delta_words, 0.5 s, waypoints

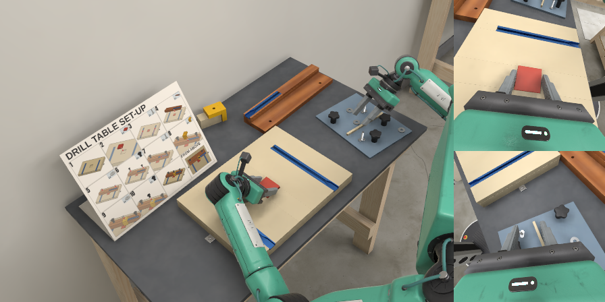R 362 1107 1193, -62 74 -25, -37 0 93, 46. L 37 1141 948, 58 61 54, 68 -1 -73, 55. Base. Camera 2013, -5 72 69, 100 7 0

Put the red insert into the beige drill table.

R right 0 L down 2 near 1 tipaway 0 close 10 B500500500
